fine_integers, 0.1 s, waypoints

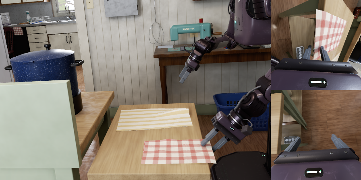R 403 -122 794, 56 0 -83, 0 -100 0, 110. L 337 532 720, 69 1 -72, 72 1 69, 31. Camera 449 1464 1224, 13 -95 -29, -99 -11 -8
40303,-12205,79431,-29979,-18,-9248,11000,33665,53243,72032,17595,17857,7161,3146

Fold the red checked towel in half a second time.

40368,-12163,79396,-29990,-17,-9240,11000,33621,53236,71618,17180,17412,7650,2879
